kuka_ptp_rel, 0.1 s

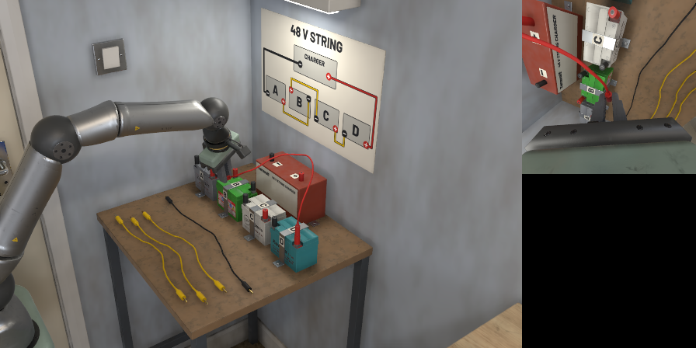R joints 15 27 15 75 8 65 65, 657 4 967, 25 23 -94, -89 -31 -32, 11. Torso joints 333. Camera -4 -1161 1722, 48 73 -49, 83 -56 -1

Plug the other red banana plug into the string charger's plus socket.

PTP_REL {A1 -0.43, A2 0.51, A3 -0.30, A4 -2.05, A5 -2.19, A6 0.43, A7 -2.25}
GRIP(0.2)
